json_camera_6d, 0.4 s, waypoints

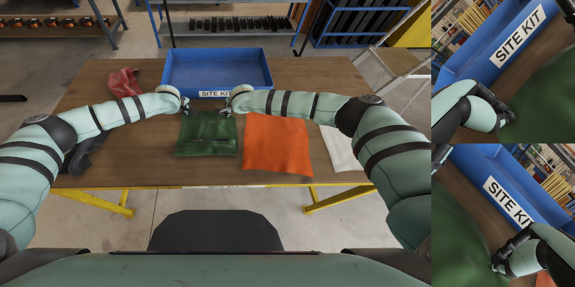R 52 -126 710, -7 52 85, -9 -85 52, 0, tips 13 34 105, 18 41 105, 3 40 105. L -119 -126 712, 7 52 85, -8 85 -52, 0, tips 11 -42 101, 17 -37 103, 3 -43 103. Base. Head 0 55. Camera 556, 0 -52 -86
{"right": {"position": [0.052, -0.126, 0.710], "rotation": [-0.993, 0.041, -0.107, -0.091, -0.852, 0.516], "gripper": 0.000, "thumb": [0.013, 0.034, 0.105], "index": [0.018, 0.041, 0.105], "middle": [0.003, 0.040, 0.105]}, "left": {"position": [-0.119, -0.126, 0.712], "rotation": [0.994, 0.033, -0.101, -0.081, 0.851, -0.518], "gripper": 0.000, "thumb": [0.011, -0.042, 0.101], "index": [0.017, -0.037, 0.103], "middle": [0.003, -0.043, 0.103]}, "base": [0.000, 0.000, 0.000], "head": [0.000, 0.959]}

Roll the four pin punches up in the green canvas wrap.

{"right": {"position": [0.052, -0.123, 0.711], "rotation": [-0.994, 0.042, -0.105, -0.091, -0.851, 0.517], "gripper": 0.000, "thumb": [0.017, 0.066, 0.088], "index": [0.015, 0.021, 0.095], "middle": [0.005, 0.031, 0.099]}, "left": {"position": [-0.118, -0.122, 0.713], "rotation": [0.994, 0.033, -0.101, -0.081, 0.851, -0.518], "gripper": 0.000, "thumb": [0.016, -0.063, 0.089], "index": [0.015, -0.021, 0.094], "middle": [0.004, -0.036, 0.100]}, "base": [0.000, 0.000, 0.000], "head": [0.000, 0.959]}
